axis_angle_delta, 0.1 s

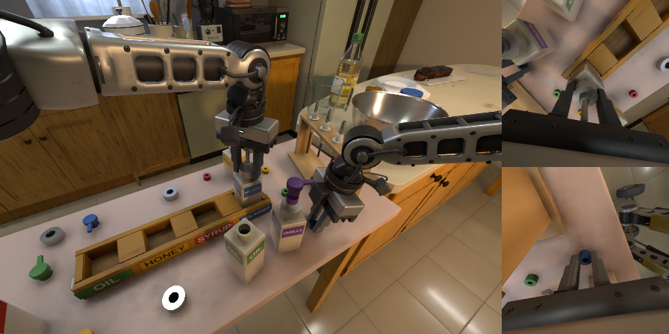R 371 -222 19, 0 20 -98, -100 0 0, 20. L 462 -81 129, 0 0 -100, 65 76 0, 37. Base. Camera 123 -18 425, 75 -16 -64, -21 -98 0

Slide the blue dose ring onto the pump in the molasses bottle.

right position: 0.0 0.0 0.0; gripper: 1.6
left position: 0.1 0.0 0.0; rotation: 0.00 -0.02 -1.00 27.5; gripper: 3.1
base: 0.0 0.0 0.0
